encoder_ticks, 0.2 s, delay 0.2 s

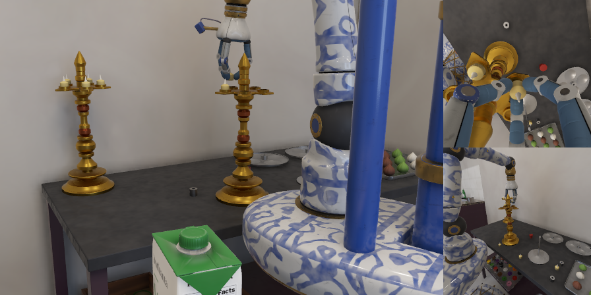R joints 34 6 13 93 2 75 53, 454 -146 336, 11 1 -99, 27 -96 2, 18, tips 0 -15 146, 15 8 146, -16 9 146. Torso joints 449. Base. Camera -339 850 443, 62 -75 -24, -77 -64 0
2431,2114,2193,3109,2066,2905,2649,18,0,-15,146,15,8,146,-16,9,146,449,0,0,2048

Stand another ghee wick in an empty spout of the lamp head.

2437,2106,2187,3123,2066,2903,2637,3,0,-12,145,12,6,145,-12,6,145,449,0,0,2048
